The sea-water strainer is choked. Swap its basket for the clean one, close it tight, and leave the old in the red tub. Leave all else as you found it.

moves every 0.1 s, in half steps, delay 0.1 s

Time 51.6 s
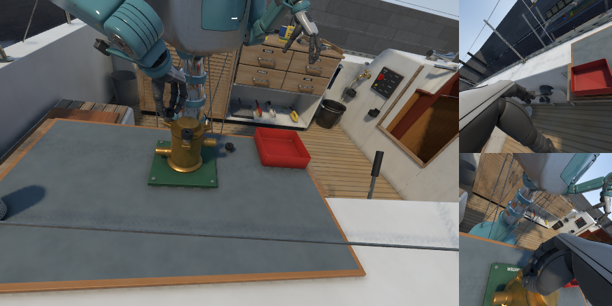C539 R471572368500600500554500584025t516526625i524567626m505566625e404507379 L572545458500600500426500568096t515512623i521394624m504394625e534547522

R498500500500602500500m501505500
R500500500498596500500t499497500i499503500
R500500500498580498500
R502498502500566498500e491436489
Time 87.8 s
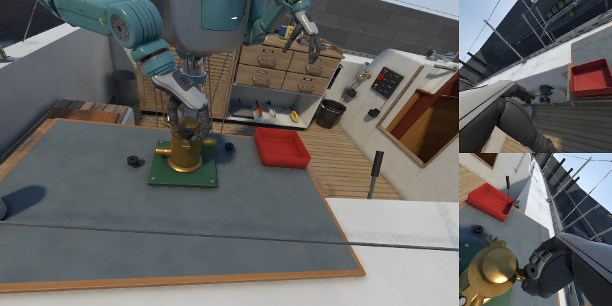C539 R485572348499600500591501460033t515523624i524570625m506571625e403523393 L572544458500600500426500568096t515512623i521394624m504394625e534547522

R500500500498608500500
R500498500500608500500
R502500500500608500500
R502500500500602502500t500502500i500498500m500497500
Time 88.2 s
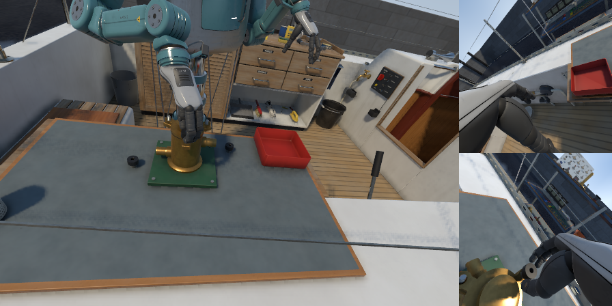C539 R485572347501600500535500406034t515522624i524571625m506571625e415538410 L572544458500600500426500568096t515512623i521394624m504394625e534547522

R502500502500570502500t500504500i500493500m500495500
R504502503500536502500t500504500i500496500m500495500
R502502502500514502500t500504500i500496500m500495500
Rt500504500i500496500m500495500
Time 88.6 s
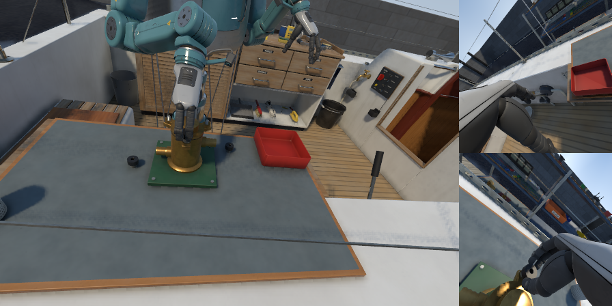C539 R485572348500600499492499400026t515525624i524566625m506566625e431544416 L572544458500600500426500568096t515512623i521394624m504394625e534547522

Rt501500500i500501500m500499500
Rt501505499i499499500m500499499
Rt501514496i499495498m500495497
Rt501516496i499494498m500494497
R502500500
R502500500t502515496i499494499m499494498
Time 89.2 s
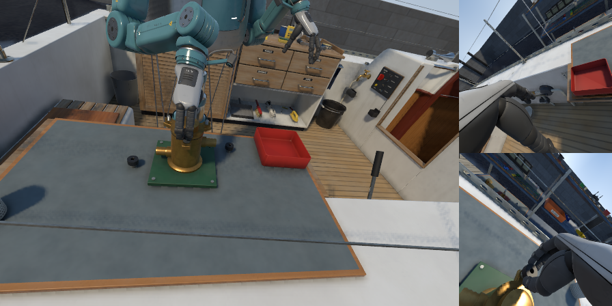C539 R485572348499600500491500400020t515528624i524564624m507563624e432545416 L572544458500600500426500568096t515512623i521394624m504394625e534547522

Rt502517494i499493498m499493497
Rt502519494i499492498m499492497
Rt502520493
Rt502521493i499490497m500490496
R502500498500476500500
R502502498502432500500
R500502500502398500500
